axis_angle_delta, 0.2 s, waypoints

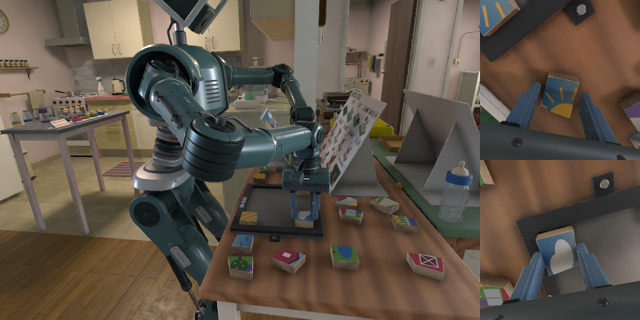R 387 -227 40, 0 0 -100, -100 10 0, 42. L 406 89 31, 0 0 -100, -63 78 0, 51. Base. Camera 319 -878 405, -13 94 -32, 99 13 -5

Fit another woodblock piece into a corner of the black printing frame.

right position: 0.1 -0.2 -0.6; rotation: 0.46 -0.79 0.41 0.1; gripper: 3.9
left position: 0.0 0.0 -0.4; rotation: 0.04 -0.96 0.28 0.1
base: 0.0 0.0 0.0
